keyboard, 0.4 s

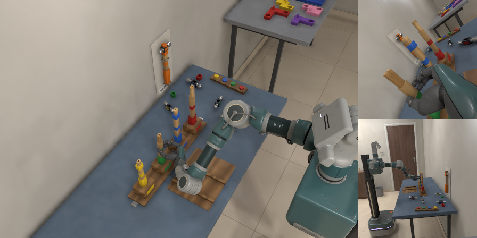R -115 1139 857, -83 20 52, 53 0 85, 22, tips 22 29 124, 25 66 126, 7 66 126, -10 43 56, -22 41 51. Base. Camera 1304, -3 74 67, 100 4 0

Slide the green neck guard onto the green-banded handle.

> d33 r50 s4 k7 l12 z13 thumb -4 -10 0 index -1 8 0 middle 0 9 0 ring 0 -2 6 little 0 -2 2
